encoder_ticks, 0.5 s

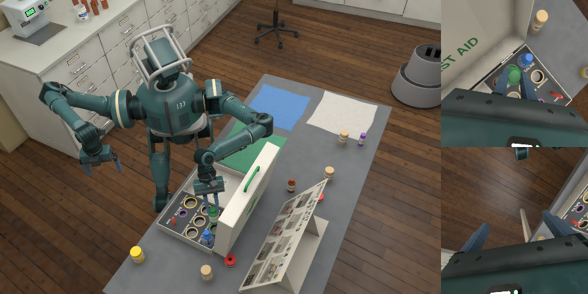R joints -24 138 40 102 -47 87 -142, 406 -255 228, 0 0 -100, 0 100 0, 110. L joints 102 35 -88 92 -106 83 60, 589 156 148, 50 3 -87, 5 -100 -1, 24. Torso joints 252. Base. Camera 1366 211 1343, -67 0 -74, 8 99 -8
1780,3617,2506,3213,1515,3035,430,110,3208,2445,1041,3092,840,2995,2735,24,252,0,0,2048

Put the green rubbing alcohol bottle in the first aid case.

1780,3616,2506,3213,1515,3035,430,110,3171,2439,1027,3073,807,2955,2734,20,252,0,0,2048
